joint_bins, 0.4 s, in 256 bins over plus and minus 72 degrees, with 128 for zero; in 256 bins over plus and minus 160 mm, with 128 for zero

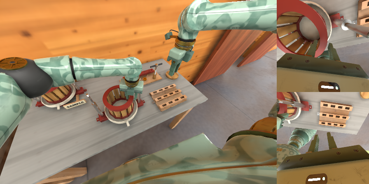R joints 135 60 -125 115 137 -99 52, 417 -304 1101, 0 0 -100, 44 -90 0, 28. L joints 98 -8 -107 76 122 -93 86, 434 -86 958, 2 7 -100, -41 -91 -7, 36. Torso joints 361. Base. Camera 130 -25 1391, 59 -20 -78, -32 -95 0

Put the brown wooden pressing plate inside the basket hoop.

128 128 128 128 128 128 128 65 140 133 135 133 142 124 127 84 128 128 128 128
